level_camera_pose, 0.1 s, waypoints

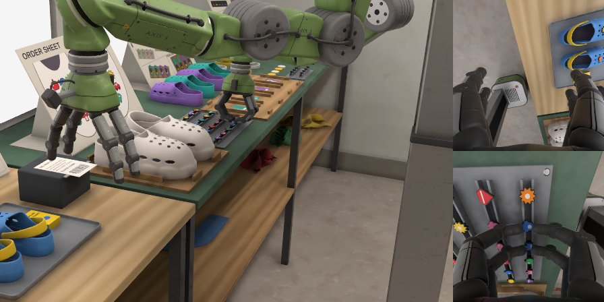R 52 616 1838, -5 99 -13, 94 0 -33, 12, tips 18 -14 131, 18 14 130, -18 11 129, -18 -11 129. L -201 399 970, 0 100 0, -83 0 56, 126, tips 18 74 147, 18 -74 147, -18 -74 147, -18 74 147. Base. Camera 626, 2 36 93, 100 -4 0
R513654709495599487594500467012t500500500i500500500m500500500r500500500 L450600493500600500417500556126t500500500i500500500m500500500r500500500 B500500500

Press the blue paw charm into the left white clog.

R513648708495599486594500466000t500506497i500491496m500495498r500505498
